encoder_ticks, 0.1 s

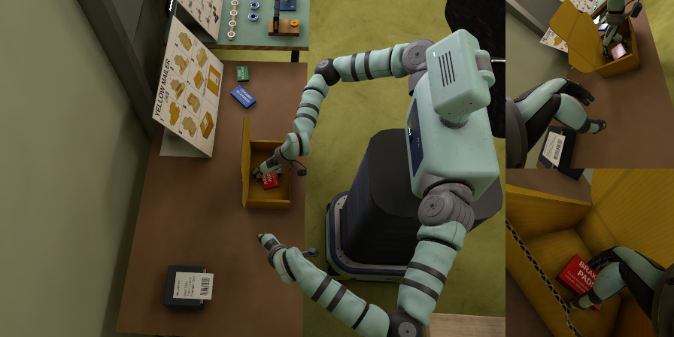R joints 62 27 -67 94 53 -86 91, 512 6 836, 0 0 -100, 97 25 0, 68, tips 12 -2 104, 17 78 105, 3 79 105. L joints 46 80 -37 105 115 -66 -3, 491 296 973, 0 0 -100, -63 78 0, 40, tips 13 -13 104, 18 -66 105, 4 -66 105. Torso joints 252. Base. Camera 478 605 2183, 6 -42 -90, -100 -6 -4
2759,2359,1287,3123,2647,1069,3084,68,12,-2,104,17,78,105,3,79,105,2567,2957,1629,3246,3361,1302,2018,40,13,-13,104,18,-66,105,4,-66,105,252,0,0,2048

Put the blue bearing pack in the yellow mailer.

2768,2365,1297,3138,2668,1047,3089,68,13,-2,104,17,80,105,3,80,105,2567,2958,1629,3247,3361,1303,2018,40,13,-13,104,18,-66,105,4,-67,105,252,0,0,2048
